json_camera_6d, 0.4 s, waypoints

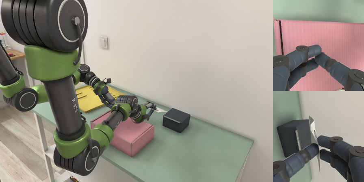R 81 94 1107, 59 -12 80, 16 -95 -26, 0, tips 0 -7 144, 12 6 146, -12 6 146. L -132 77 1178, 49 79 36, 64 -5 -77, 0, tips 0 4 144, 12 -5 146, -12 -6 146. Base. Camera 1553, 2 -89 -45
{"right": {"position": [0.081, 0.094, 1.107], "rotation": [-0.791, -0.287, 0.541, 0.165, -0.951, -0.264], "gripper": 0.000, "thumb": [0.000, -0.007, 0.144], "index": [0.012, 0.006, 0.146], "middle": [-0.012, 0.006, 0.146]}, "left": {"position": [-0.132, 0.077, 1.178], "rotation": [0.588, -0.607, 0.535, 0.641, -0.054, -0.766], "gripper": 0.000, "thumb": [0.000, 0.004, 0.144], "index": [0.012, -0.005, 0.146], "middle": [-0.012, -0.006, 0.146]}, "base": [0.000, 0.000, 0.000]}

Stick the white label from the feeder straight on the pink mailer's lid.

{"right": {"position": [-0.049, 0.113, 1.092], "rotation": [-0.793, -0.285, 0.539, 0.134, -0.944, -0.303], "gripper": 0.000, "thumb": [0.000, -0.002, 0.142], "index": [0.012, 0.001, 0.144], "middle": [-0.012, 0.001, 0.144]}, "left": {"position": [-0.132, 0.077, 1.178], "rotation": [0.588, -0.607, 0.535, 0.641, -0.054, -0.765], "gripper": 0.000, "thumb": [0.000, 0.002, 0.144], "index": [0.012, -0.003, 0.146], "middle": [-0.012, -0.006, 0.146]}, "base": [0.000, 0.000, 0.000]}
